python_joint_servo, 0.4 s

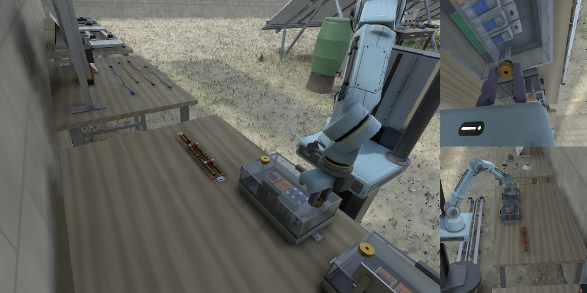R joints -18 31 12 103 -23 55 -62, 507 231 111, 0 0 -100, -99 14 0, 25. Torso joints 508. Base. Camera 955 437 524, -46 -69 -56, -85 53 5
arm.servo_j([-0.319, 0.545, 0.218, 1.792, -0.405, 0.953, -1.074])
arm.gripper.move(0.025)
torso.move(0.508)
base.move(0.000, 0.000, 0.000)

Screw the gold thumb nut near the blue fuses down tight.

arm.servo_j([-0.492, 0.558, -0.012, 1.755, -0.248, 0.964, -0.300])
arm.gripper.move(0.015)
